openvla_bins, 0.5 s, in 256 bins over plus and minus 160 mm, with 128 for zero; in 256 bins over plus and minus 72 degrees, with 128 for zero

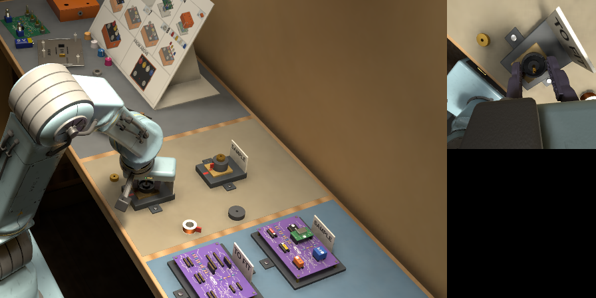R -180 70 1570, -8 48 87, 100 7 5, 35. Camera 1057, 9 -79 -60

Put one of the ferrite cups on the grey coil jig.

128 128 128 128 128 128 158
